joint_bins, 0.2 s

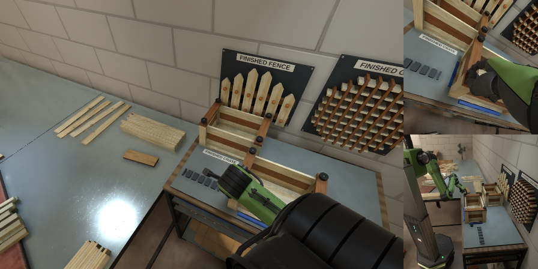R joints -19 30 133 -108 85, 308 -318 1046, -3 15 -99, 29 -94 -15, 0, tips 33 78 94, 33 110 121, 6 40 64, -10 38 58. Torso joints 931. Base. Head -35 47. Camera 117 -46 1686, 56 -39 -73, -58 -82 0

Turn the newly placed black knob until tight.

122 130 132 126 136 0 128 128 128 128 129 127 128 128 128 128 128 128 128 128 128 128 128 128
